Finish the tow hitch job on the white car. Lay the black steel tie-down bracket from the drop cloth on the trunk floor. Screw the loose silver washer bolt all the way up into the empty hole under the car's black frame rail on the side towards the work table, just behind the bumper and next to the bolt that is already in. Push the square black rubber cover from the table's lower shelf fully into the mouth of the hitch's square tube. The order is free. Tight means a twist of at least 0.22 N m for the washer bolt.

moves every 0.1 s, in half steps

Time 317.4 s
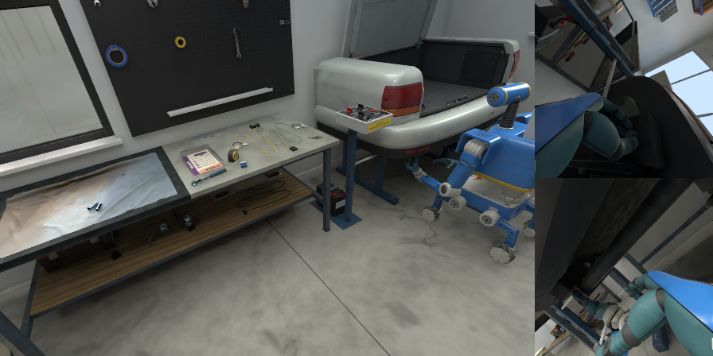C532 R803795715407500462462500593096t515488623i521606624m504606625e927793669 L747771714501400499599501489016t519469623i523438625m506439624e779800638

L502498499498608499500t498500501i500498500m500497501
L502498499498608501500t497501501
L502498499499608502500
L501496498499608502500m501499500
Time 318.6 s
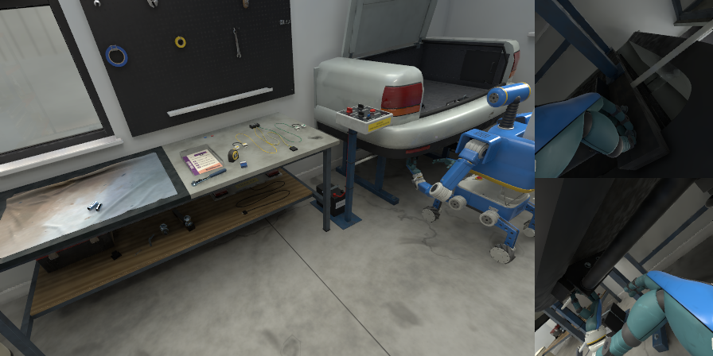C532 R803795715407500462462500593096t515488623i521606624m504606625e927793669 L747771714500400500532501405009t516465624i523442624m506439625e751785618

L500498500500488500500t502474489i498510496m499514493
L500498500500460500500t503473488i498511496m500515493
L502498501500432500500t503472487i498513495
L500498500502416501500t501472487m500515493
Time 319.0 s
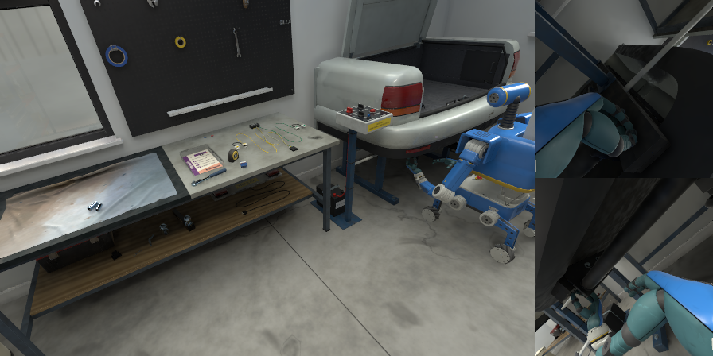C532 R803795715407500462462500593096t515488623i521606624m504606625e927793669 L747771714501400500557500418009t519464624i523441624m506441625e757789619

L498498499502412499500
L496498499502410499500
L495498497502410499500t499474488m499511494
L493498494502410499500t499475489m500509495
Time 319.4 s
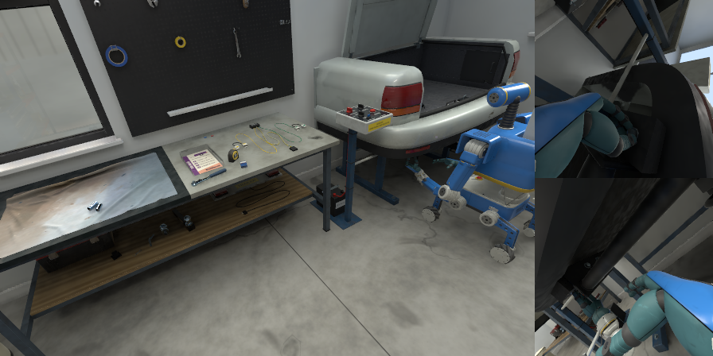C532 R803795715407500462462500593096t515488623i521606624m504606625e927793669 L747771715501400500592501460005t517464623i523441625m505447623e772798629

L495498495502412499500t498476490i498513495m500507496
L497498497501412498500t499477491e546506583
L497498497501422498500t497479491i498512495m500501499
L496498499501450498500t495481492m500499500
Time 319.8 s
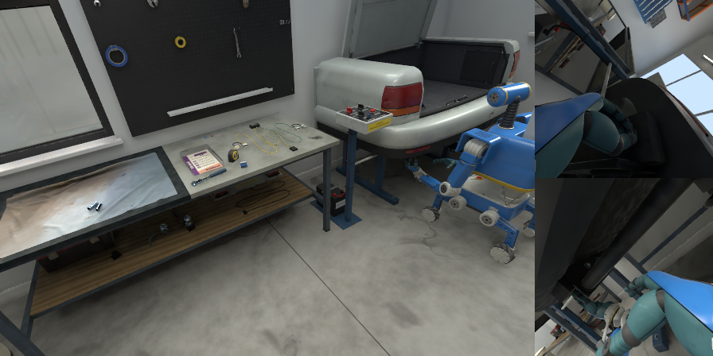C532 R803795715407499462462500593096t515488623i521606624m504606625e927793669 L747771714501400500599501511002t520463623i523441625m505451621e782799642

Lt494483493i499510497m501497501
Lt492484494i499511496
Lm501496502
Lt491485494
Lt491485494i499510496
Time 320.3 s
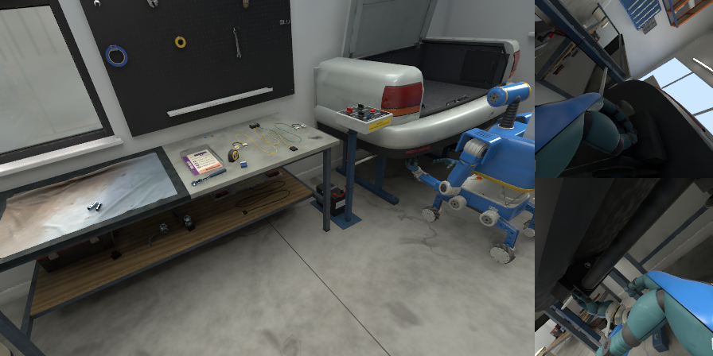C532 R803795715407499462462500593096t515488623i521606624m504606625e927793669 L747771715501400500599500514004t518464624i523440625m506450620e783799645

Lt493485494m500495503
L497498495t502487495i498512496m500497502
Lt503487496
Lm500498502
hold
Lt504488496i499509497
Lt504490497i499508497m501496502
Lt504493498i499507498m501495503
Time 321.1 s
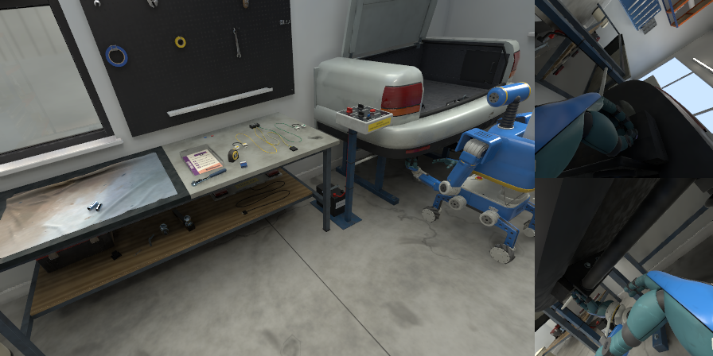C532 R803795715407500462462500593096t515488623i521606624m504606625e927793669 L747771715500400500599500515002t511462623i524442625m506449622e782799645

Lt504495499i498505498m501494503
Lt504496499i499504499
Lt504497500
Lt505497500i499503499
Li499503499m499500500
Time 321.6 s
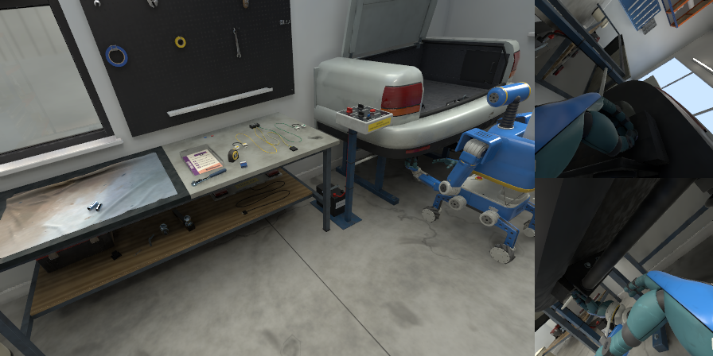C532 R803795715407500462462500593096t515488623i521606624m504606625e927793669 L747771715500400500599500515007t512465624i523442625m506444624e782799645

Lt505497499i499502499m500499500
Li500501500
Lt504497499m501500500
Lt504494499i500503499m500502500
Lt504490497i499505498m499504498
Lt505489497i499506498
Lt505490498i499505499m500502499
hold
Lt505491498
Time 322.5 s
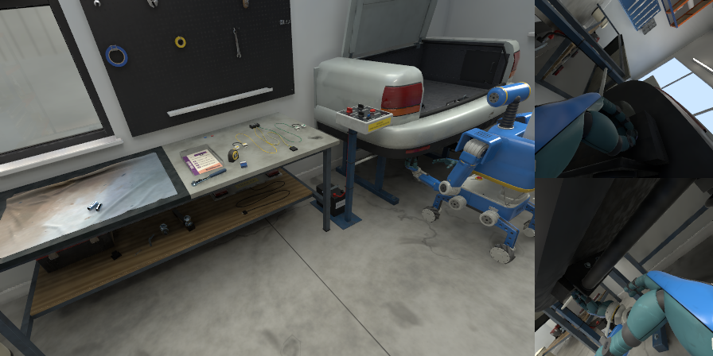C532 R803795715407500462462500593096t515488623i521606624m504606625e927793669 L747771715500400500599500515006t514465625i524442625m506445624e782799645

Lt505493498i499504498m499500500
Lt504495499i499503499m500499501
Lt504496499i500502499
Lt503497499i500501500
Lm500499500
Lt503497499
Lt503498499m500498500
Li500501500
Lt503495499i499502499m500501500
Lt503492498i499504499m500504499
Lt504487497i499506498m500505498
Lt504486496m500505498
Lt504488497m500504498
Lt504490497i499505498m500502499
Lt504493498i499503499m500501500
Lt504494499
Lt503496499i500502499m499500500
Li500501499m500499500
Lt502497499i500501500
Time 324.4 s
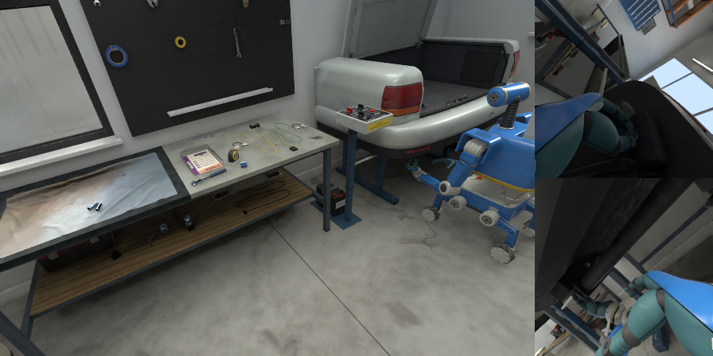C532 R803795715407500462462500593096t515488623i521606624m504606625e927793669 L747771714500400500599500515008t514466625i524442625m506444624e782799645

hold
Lt503494498i499503499m500501499
Lm500502499
Lt502495499i500502499
L501498498500498500500t501499500i500501500m500500501
L501498498500496500500t500502500i500498500m500498500
Lt500504500i500496500m500496500
L501498498t500505500i500494500m500493500
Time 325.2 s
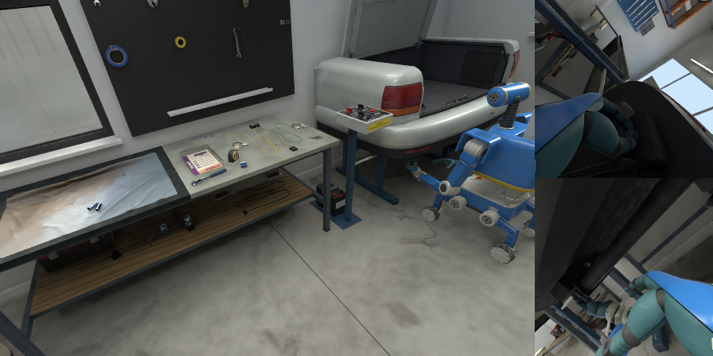C532 R803795715407500462462500593096t515488623i521606624m504606625e927793669 L747771714500400500599500517012t514468624i524440625m506443624e783799646

L501498498502498501500t501505500i500494500m500493501
Lt501503500m500495501
Lt501501500m500497501
L500498500500508500500
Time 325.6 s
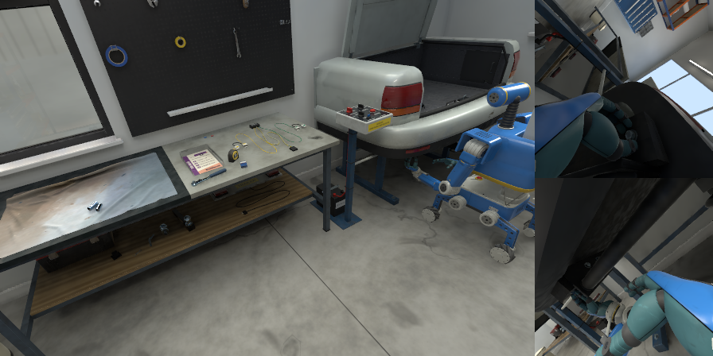C532 R803795715407500462462500593096t515488623i521606624m504606625e927793669 L747772714501400499598500518022t515472624i524434625m506436625e783799646

L500498500500546500500
L501496498499584502500
L501496496499606502500
L502498499498608501500
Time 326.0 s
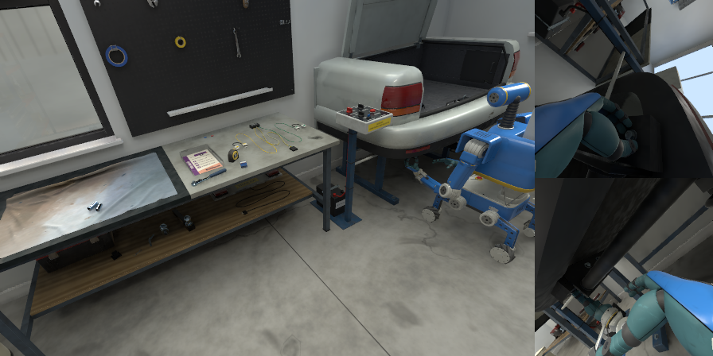C532 R803795715407500462462500593096t515488623i521606624m504606625e927793669 L747771714501400499597501474022t515472624i524434625m506435625e776799634

L502498499498606499500
L501498498498606499500
L501496498499608502500
L501498498499598502500t500494500i500506500m500505500
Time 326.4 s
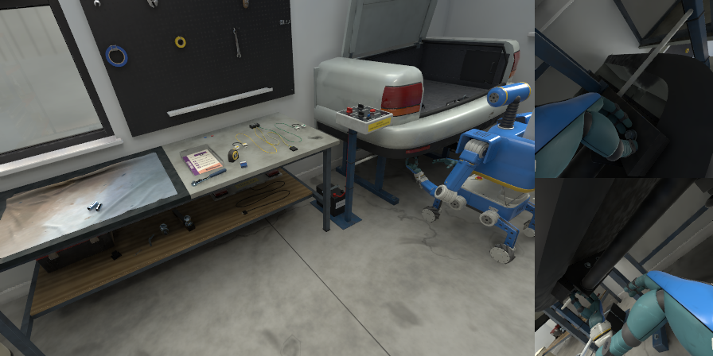C532 R803795715407500462462500593096t515488623i521606624m504606625e927793669 L747771714500400500558501418022t515472624i524434625m506435625e759791620

L501496498499564502500i500509500
L500496500500528500500i500504500m500505500
Lt500495500i500504500m500504500
Lt501487496i499505498m499506497
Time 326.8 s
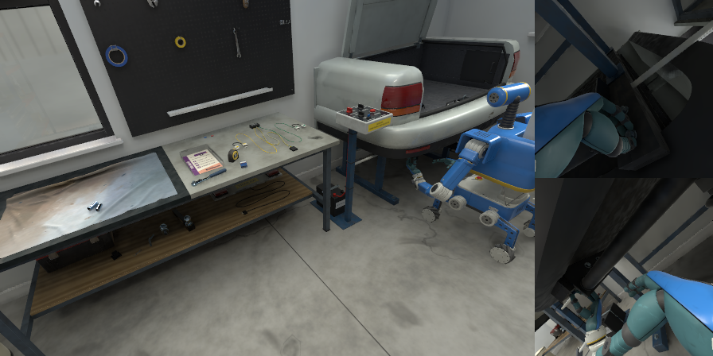C532 R803795715407500462462500593096t515488623i521606624m504606625e927793669 L747771714500400500532500405012t515467625i524441625m507440626e751785618

Lt504471487i497513495m499513493
Lt505462479i497516492m499519489
Lt504469484i498513494m499517491
hold
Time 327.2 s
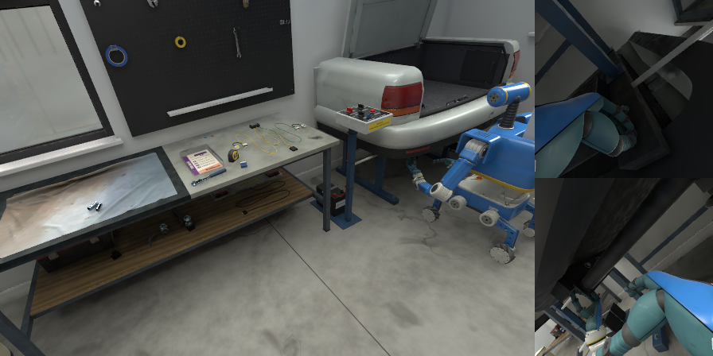C532 R803795715407500462462500593096t515488623i521606624m504606625e927793669 L747771714501400500532500405008t517464624i525443624m508440625e751785618

hold
L500498500500494500500t502471486m499516492
L500498500502474501500t502472487i497512495m500515492
L500498500502450501500i497511495m501514492
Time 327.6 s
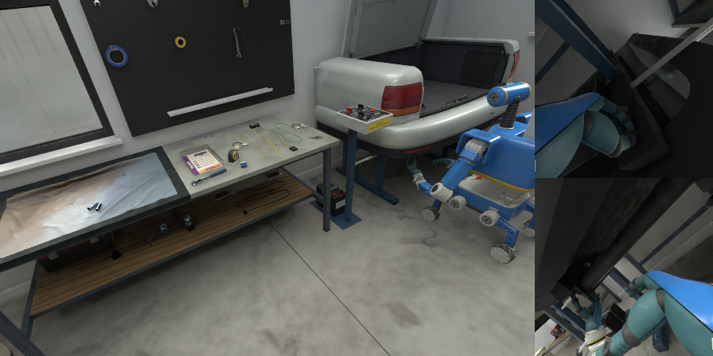C532 R803795715407500462462500593096t515488623i521606624m504606625e927793669 L747771714501400500537500407007t517464624i525443624m504442625e753786618

L499498502502434501500t501473488m501512493
L498498499502430499500t499474488e563540529
L496498499502430499500t496474488m501511494
L496498499502430499500
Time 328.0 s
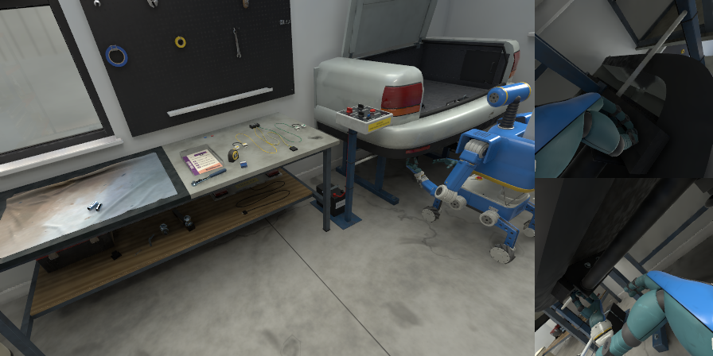C532 R803795715407500462462500593096t515488623i521606624m504606625e927793669 L748771714501400500571501430007t520464624i524441625m504444624e764794623

L494498498500430500500t495472487i497515494
L494498498500430500500t501472488i497517494m500506498
L495498497500428500500
L495498497502428499500t500473489m500503499
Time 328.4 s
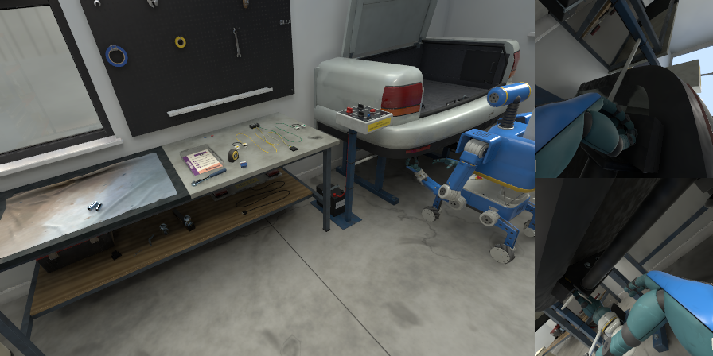C532 R803795715407500462462500593096t515488623i521606624m504606625e927793669 L747771714501400500594501467002t517463624i526442625m506450622e775798632

L495496497502428499500t498477490i496512495m500501499
L494496498502436499500t496483493i496509496m500497501
L495498497501456498500t494488496i497507498m500494503
Lt493491497i498506498m501492504
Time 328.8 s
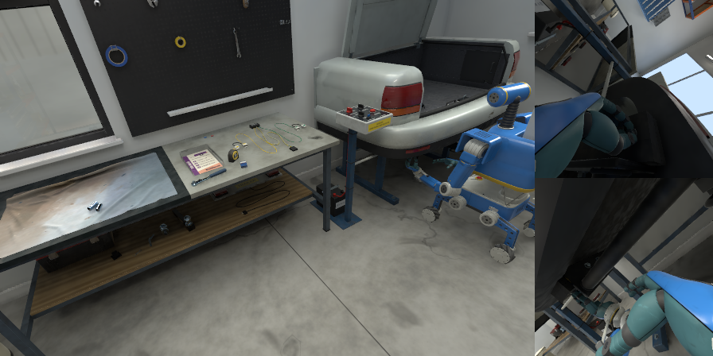C532 R803795715407500462462500593096t515488623i521606624m504606625e927793669 L747771714501400499600501506002t519463624i524441625m505451621e782800643

Lt493491497i499507498m501491504
Lt493492497i499506498m501491504
L497496497t497493497m501491504
Lt502493498i498508497m500497502
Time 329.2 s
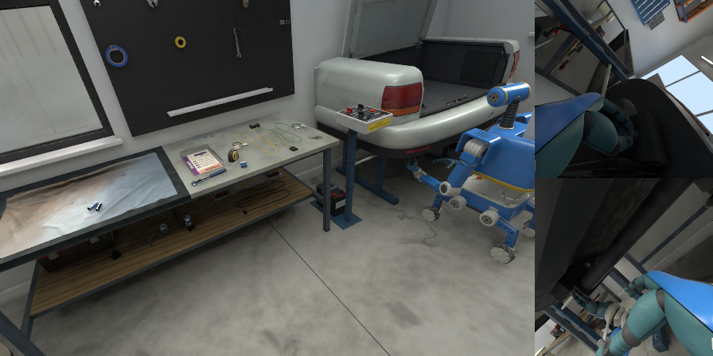C532 R803795715407499462462500593096t515488623i521606624m504606625e927793669 L747771715500400500600500508005t511463623i524442625m506444624e782800643

Lt503491498m500503500
Lt505486496i498509497m500507498
Lt505484495i498510497m500506497
Lt506485495i498509497
Lt506488497i499507498m499503499
Lt506491497i499506498m499502499
Lt506492498i499505498
Lt506494499i499504499m500501500
Lt506495499m501500500
hold
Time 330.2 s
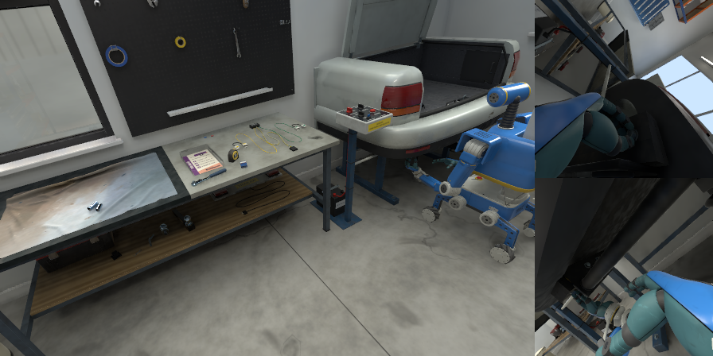C532 R803795715407500462462500593096t515488623i521606624m504606625e927793669 L747772715500400500600500508006t512464624i524443626m507445625e782800643

Lt505496499i499503499
Lm500499500
Lt504497500
Li500502499
Lt505496499i500503499m500501500
Lt504496499m500501500
Li499502499
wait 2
Lt505494499i499503499m500501499
Lt505493498i499504499m500502499
Lt506492498i499505499
Lm499503499
Lt504495499i500503499m500502499
L501496496501498502500t501499500i500501500m500501500
L502496494501496502500t500502500i500498500m500498500
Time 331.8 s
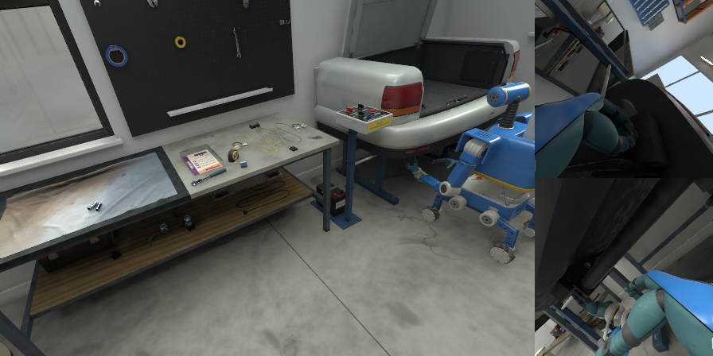C532 R803795715407500462462500593096t515488623i521606624m504606625e927793669 L747772714500400500600500509007t513465625i524442626m506445624e782800644

Lt500504500i500496500m500496500
Lt501506500i500493500m500492500
L501498498t502506500i500494500m500490501
L501498498500498500500t502503500m500491501
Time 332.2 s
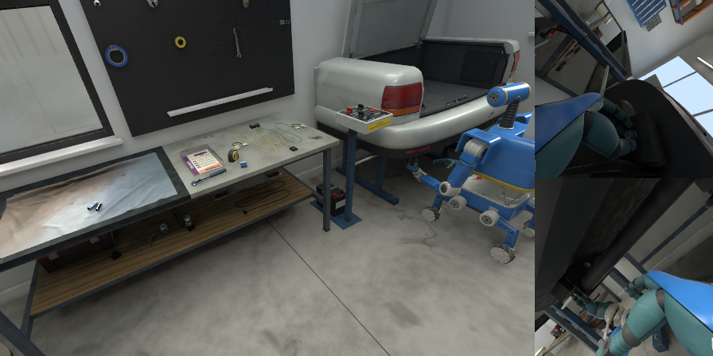C532 R803795715407500462462500593096t515488623i521606624m504606625e927793669 L747771714501400499599501510020t513471625i524436626m506437625e782800644

Lm500495501
L500498500500512500500m501500500
L500496500500554500500m500502500
L499496498500596500500
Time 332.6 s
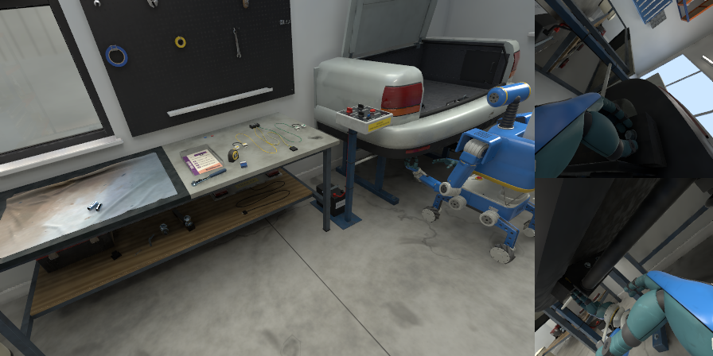C532 R803795715407500462462500593096t515488623i521606624m504606625e927793669 L747771714501400499600501500023t515472625i524435626m507434625e781800641

L501498496498618499500
L501498498498620501500
L500498500499618502500
L498498499499606502500t501494500i500506500m500505500
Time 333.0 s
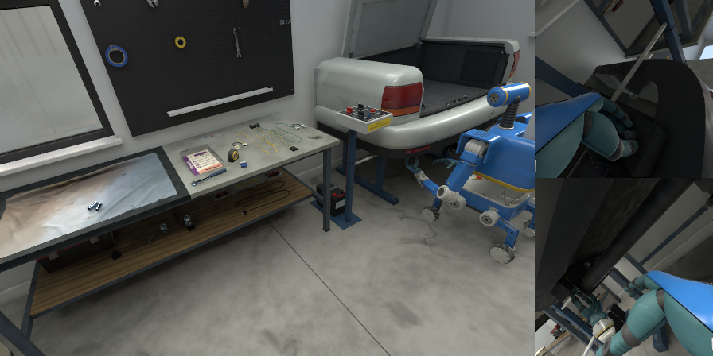C532 R803795715407500462462500593096t515488623i521606624m504606625e927793669 L747771714501400499572501430023t515472625i524435626m506435625e764794623

L500498500498566499500
L501496498t500494500i500507500m500505500
L502496501500504500500t500495500i500507500m500505500
Lt500500499i500507500m500501500
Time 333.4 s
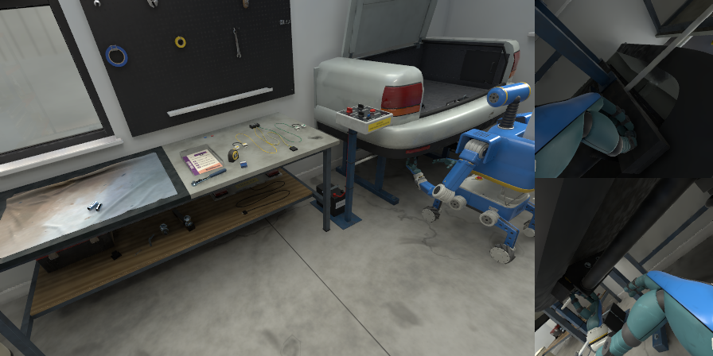C532 R803795715407500462462500593096t515488623i521606624m504606625e927793669 L747772714500400500548500412011t515467625i524443626m506439626e756789619

L500496500i500507499m500500499
Lt501484495i498507497m500507497
Lt503467487i496514493m499515493
Lt505461481i495517491m499519490
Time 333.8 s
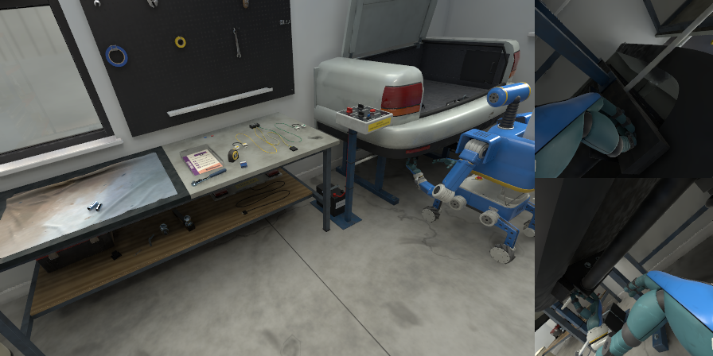C532 R803795715407500462462500593096t515488623i521606624m504606625e927793669 L746771714500400500548500412007t516465624i524446626m506439626e756789619

Lt504462480i495518491m499521489
Lt505459476i495520489m497524486
Lt504457472i495519489m496527484
Lt505457472i495513492m501526485
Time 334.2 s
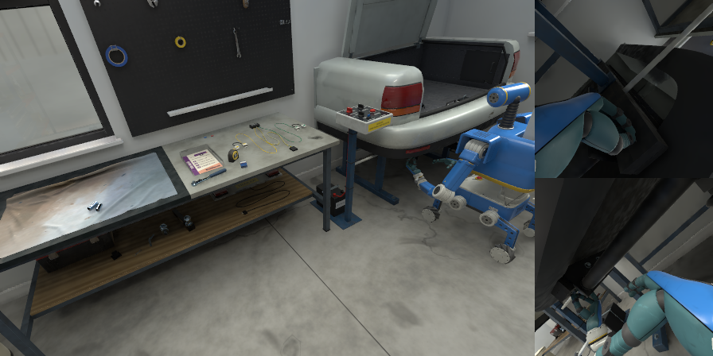C532 R803795715407500462462500593096t515488623i521606624m504606625e927793669 L746771713500400500549500413000t518461623i522455621m505439626e756789618

hold
L503496503502496501500i497511494m499528483
L505496503502478501500t504457472i497513493m499528484
L505496503502460501500
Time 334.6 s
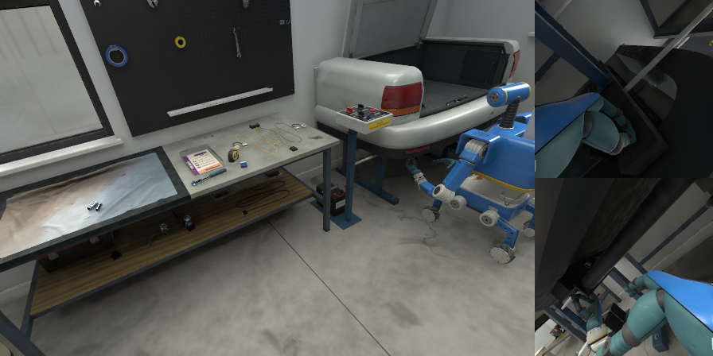C532 R803795715407500462462500593096t515488623i521606624m504606625e927793669 L746772713500400500552500415000t518461623i522456621m505439626e757789619

L505496503502448501500e547530527
L507496504502446501500
L507494504500444500500t505455471i496515492
L507494504500444500500
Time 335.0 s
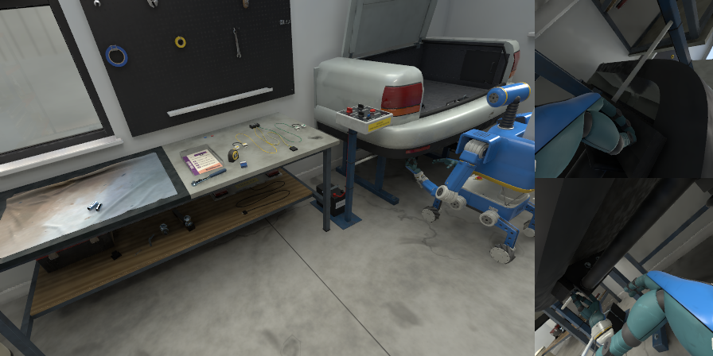C532 R803795715407500462462500593096t515488623i521606624m504606625e927793669 L746772713500400500578500437000t518462624i522454622m506441626e766795623

L509496504499446502500
L509496506501446502500
L509496506501446502500
L509496506500446500500
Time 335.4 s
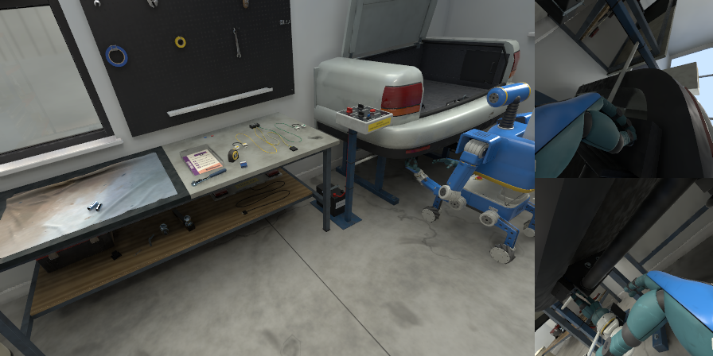C532 R803795715407500462462500593096t515488623i521606624m504606625e927793669 L746772713500400500595501468000t520460623i523452624m506441626e775798631

L509496506500446500500
L508496508500452500500i494520489m499525485
L508496510499470502500
Lt502458472
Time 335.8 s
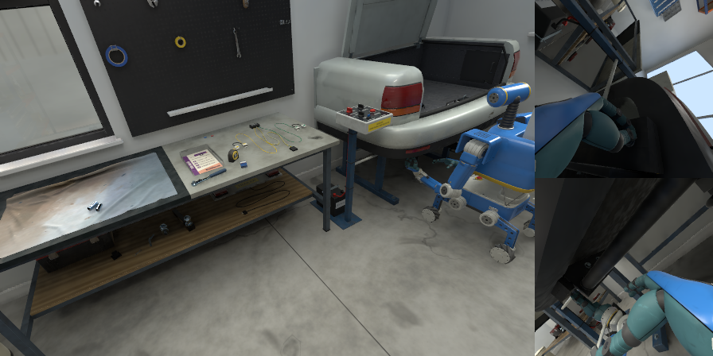C532 R803795715407500462462500593096t515488623i521606624m504606625e927793669 L746771713500400499600500497000t521458623i523450625m505443626e781800639

L508496508499498502500
hold
Li494522487
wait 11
Lt502459472
Lt500466479i495517491m500520488
Lt496489494i499501498m500505495
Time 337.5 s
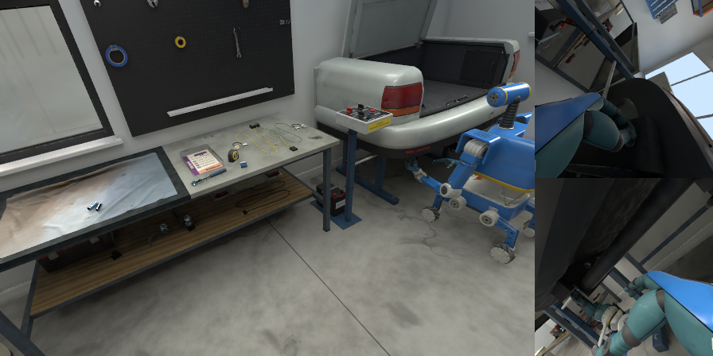C532 R803795715407500462462500593096t515488623i521606624m504606625e927793669 L746771712500400499600500498000t521457623i524449625m504443626e781800639

L506498510t494513501i502485501m501491499
L506498510t494520502i500484501m502487500
Lt492522503i500485501m502487501
Lt491519501i499492500m501494501
